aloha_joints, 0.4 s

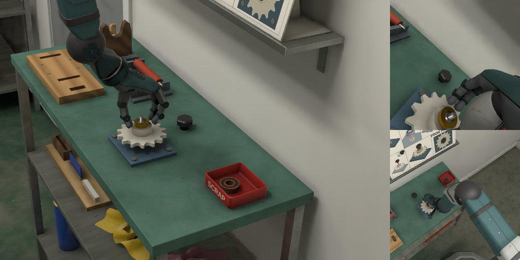R joints -5 75 96 -30 0, 607 61 73, 3 0 -100, 100 8 3, 41, tips 15 19 124, 24 75 125, 6 75 125. Torso joints 889. Camera 244 -1117 789, 33 79 -52, 93 -37 3
[-0.084, 1.317, 1.668, -0.518, 0.000, 0.42, 0.015, 0.019, 0.124, 0.024, 0.075, 0.125, 0.006, 0.075, 0.125, 0.889]

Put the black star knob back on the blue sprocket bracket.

[-0.101, 1.266, 1.601, -0.400, 0.003, 0.51, 0.015, 0.015, 0.124, 0.024, 0.079, 0.125, 0.006, 0.079, 0.125, 0.889]
